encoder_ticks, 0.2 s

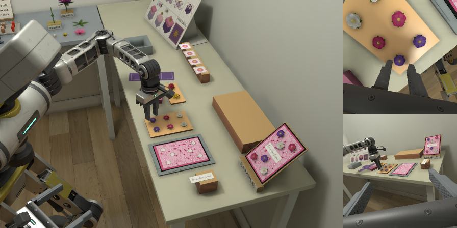R joints 6 19 37 139 -77 88 -25, 334 -200 180, 48 87 -7, 87 -49 -2, 110. L joints 102 71 -98 111 -85 92 9, 397 329 43, 0 0 -100, -51 -86 0, 30. Torso joints 287. Base. Camera 692 -668 929, -16 74 -65, 98 21 0
2115,2265,2471,3626,1170,3049,1763,110,3207,2856,933,3309,1079,3094,2149,30,287,0,0,2048

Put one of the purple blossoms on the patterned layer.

2115,2265,2471,3626,1170,3049,1763,110,3198,2848,930,3299,1073,3083,2138,30,287,0,0,2048
